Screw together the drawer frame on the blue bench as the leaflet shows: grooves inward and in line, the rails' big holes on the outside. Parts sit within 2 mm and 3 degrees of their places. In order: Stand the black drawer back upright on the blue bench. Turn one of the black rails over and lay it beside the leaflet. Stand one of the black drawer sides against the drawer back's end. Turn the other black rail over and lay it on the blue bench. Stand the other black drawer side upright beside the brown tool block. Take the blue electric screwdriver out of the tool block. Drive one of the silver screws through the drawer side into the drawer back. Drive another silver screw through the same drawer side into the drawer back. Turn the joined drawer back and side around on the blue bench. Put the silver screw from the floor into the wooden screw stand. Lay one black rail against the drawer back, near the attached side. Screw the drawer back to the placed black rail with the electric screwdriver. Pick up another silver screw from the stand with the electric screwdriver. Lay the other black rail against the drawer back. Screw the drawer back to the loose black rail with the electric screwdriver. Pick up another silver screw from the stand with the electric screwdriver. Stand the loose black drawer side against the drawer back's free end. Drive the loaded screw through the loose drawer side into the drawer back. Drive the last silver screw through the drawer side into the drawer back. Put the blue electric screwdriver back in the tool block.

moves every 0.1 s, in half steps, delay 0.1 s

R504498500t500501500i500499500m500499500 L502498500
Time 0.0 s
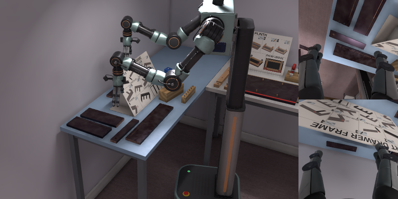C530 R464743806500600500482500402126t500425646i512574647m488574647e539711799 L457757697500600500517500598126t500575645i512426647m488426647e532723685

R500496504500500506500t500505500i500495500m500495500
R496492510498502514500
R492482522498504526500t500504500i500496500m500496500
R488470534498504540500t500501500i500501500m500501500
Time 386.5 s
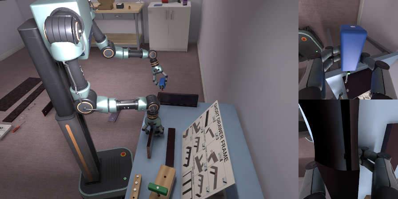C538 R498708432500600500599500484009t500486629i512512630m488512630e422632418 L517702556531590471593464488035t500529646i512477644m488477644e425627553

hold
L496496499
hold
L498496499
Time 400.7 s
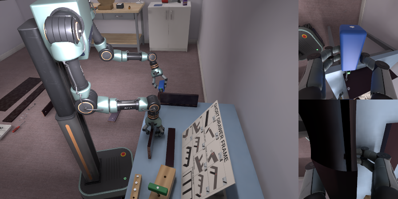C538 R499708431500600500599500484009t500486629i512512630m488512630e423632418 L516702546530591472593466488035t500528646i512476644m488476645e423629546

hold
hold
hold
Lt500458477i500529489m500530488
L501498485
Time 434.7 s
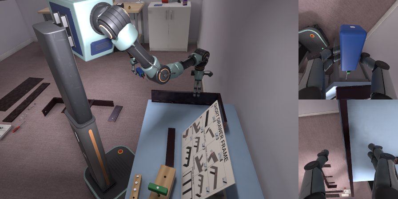C538 R571678501500600499482499402111t500435649i512563649m488564649e507618453 L472702603530594487588477541035t500529646i512477644m488477645e402625554

Rm500506498
hold
R498494499t500503499i500497499m500497499
R498474499t500512500i500488500m500488500
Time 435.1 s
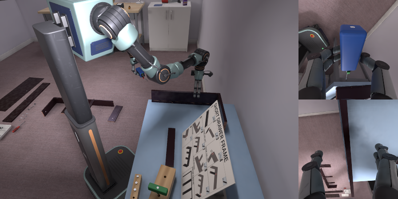C538 R571678501500600499482499402126t500426646i512574647m488574647e507618453 L472702603530594487588477541035t500529646i512477644m488477645e402625554

R498450499
R499438497t500510500i500490500m500489500
R497442497t500507499i500490499m500489499
R499462497t500506499i500490499m500489499
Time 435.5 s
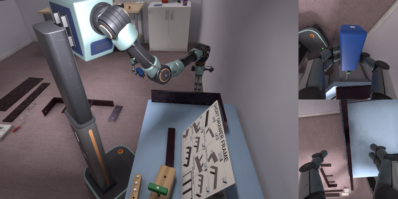C538 R571670501500600499482499402106t500438646i512561647m488561647e508618452 L472702603530594487588477541035t500529646i512477644m488477645e402625554

R499484497t500505500i500490500m500489500
Rt500506500i500488499m500487497
Rt500507500i500488495m500487493
Rt500508500i500488491m500487488
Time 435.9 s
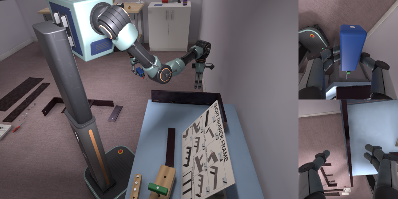C538 R571666501500600499482499402083t500446646i512547646m488545645e508618452 L472702603530594487588477541035t500529646i512477644m488477645e402625554

Rt500509499i500487485m500488487
Rt500509496i500489488m500489491
R499498497t500509492i500490492m500489495
Rt500509489i500490498m500491499
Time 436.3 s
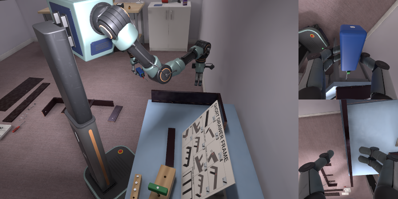C538 R571666501500600499482499402056t500456643i512530632m488529632e508618452 L472702603530594487588477541035t500529646i512477644m488477645e402625554

Rt500512488i500488500
Rt500510491i500495500m500495500
Rt500508495i500495500m500495500
Rt500506499i500497500
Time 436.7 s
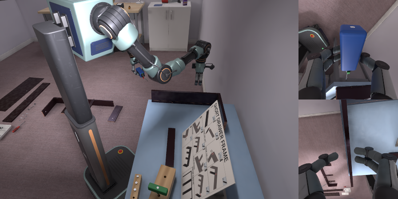C538 R571666501500600499482499402034t500470630i512521631m488521631e508617452 L472702603530594487588477541035t500529646i512477644m488477645e402625554

Rt500506500m500497500
Rt500508500
hold
Rt500505500
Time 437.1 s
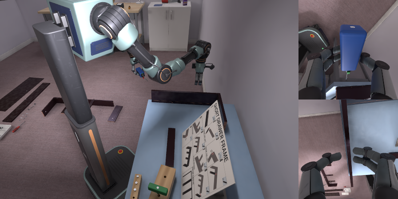C538 R571666501500600499482499402025t500476630i512518631m488518631e508617452 L472702603530594487588477541035t500529646i512477644m488477645e402625554

Rt500500499i500498499m500498499 B501502505
Rt500504498i500495498m500495498 B504509518
Rt500501499i500499499m500499499 B509518536
Rt500501501i500501501m500501501 B512526552
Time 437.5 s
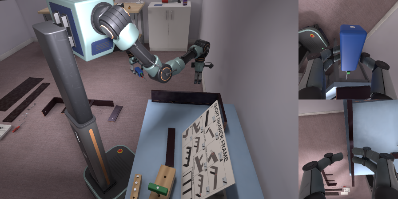C538 R570666507499600500485500401017t500481628i512515630m488515630e508617455 L468701606531595489587477544035t500529646i512477644m488477645e400625555

B514529561
Rt500500501i500502501m500502501 B514530561
B512526553
R500498487 B509519539
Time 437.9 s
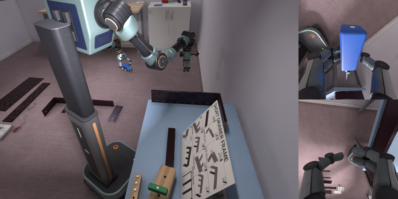C538 R556666548500600499502499400019t500481630i512517631m488517631e505617484 L439703628532594493578477558035t500529646i512477644m488477645e382625564

B504508520
B503502505
B506500498
B513502497
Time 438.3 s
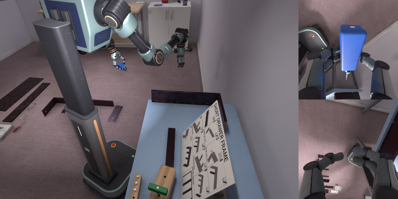C538 R550665558500600499507499400019t500481630i512518631m488518631e502618495 L429702632533594495575477562035t500529646i512477644m488477645e373625567

B521503497
B528505497
B534507496
B539508495
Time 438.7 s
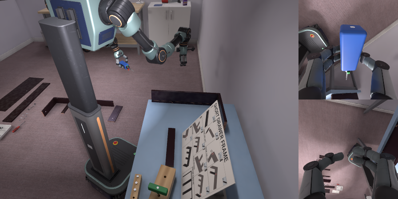C538 R555666565500600499506499400019t500481630i512518631m488518631e506617502 L435702640533594495576477561035t500529646i512477644m488477645e378625575

B545508494
B548508493
B553510492
B556510492
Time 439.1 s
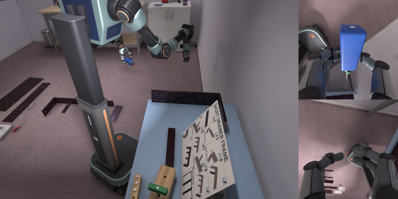C538 R564666580500600499504499400019t500481630i512518631m488518631e513617517 L445702657533594494577477560035t500529646i512477644m488477645e386625592

B560511492
B563511492
B563512491
B566512491
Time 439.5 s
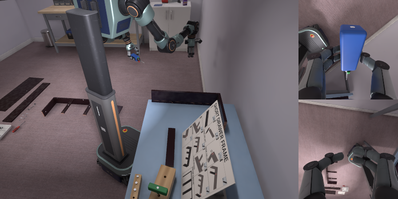C538 R576666600500600499502499400019t500481630i512518631m488518631e523617538 L459702680532594493578477558035t500529646i512477644m488477645e398625615

B566512491
B566511491
B564511491
B563511491
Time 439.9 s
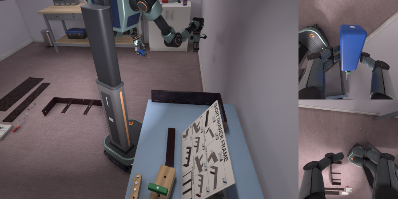C538 R590666621500600499499499400019t500481630i512518631m488518631e536617560 L475702704532594493580477556035t500529646i512477644m488477645e412625641

B561511492
B560511492
B555510492
B552510492
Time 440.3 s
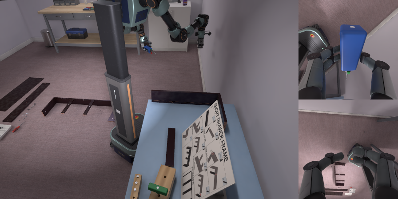C538 R603666641500600499497499400019t500481630i512518631m488518631e548618581 L491702726532594492581477554035t500529646i512477644m488477645e426625665

B548509493
B542508495
B538507495
B531506496
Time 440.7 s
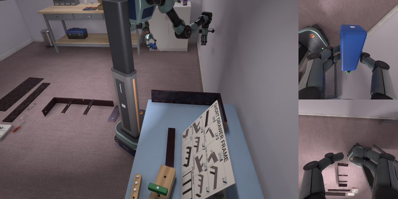C538 R614666655500600499495499400019t500481630i512518631m488518631e557618597 L503702743532594491582477553035t500529646i512477644m488477645e438625683

B526504496
B519503497
B513502498
B507502499
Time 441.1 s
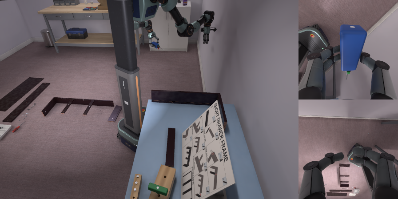C538 R620666662500600499494499400019t500481630i512518631m488518631e563618605 L509702751532594491583477552035t500529646i512477644m488477645e444625693

hold
hold
hold
hold
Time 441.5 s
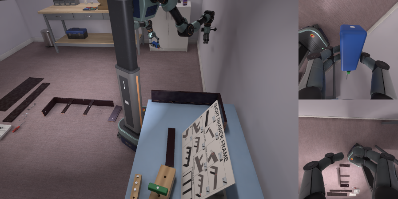C538 R620666663500600499494499400019t500481630i512518631m488518631e564618607 L509702752532594491583477552035t500529646i512477644m488477645e445625695

hold
hold
hold
hold
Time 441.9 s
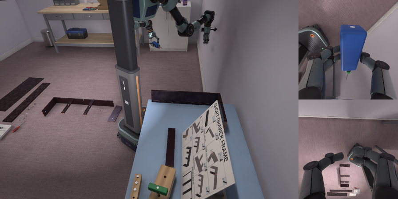C538 R620666663500600499494499400019t500481630i512518631m488518631e564617607 L510702752532594491583477552035t500529646i512477644m488477645e445625695

hold
hold
R499502497 L498500499
R498510499e502510505 L500508500e503510503
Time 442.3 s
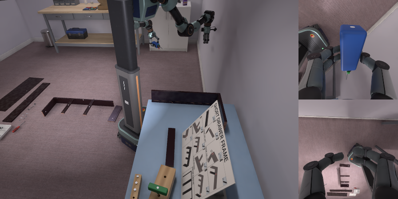C538 R620666663500600499494499400019t500481630i512518631m488518631e564618607 L510702752532594491583477552035t500529646i512477644m488477645e445625695

R498518499e502520505 L500516500e503520503
R498524499e502528505 L499522497e502528501
R499528497e503530503 L497528497e501532503
R499536497e501536503 L497536497e501538503
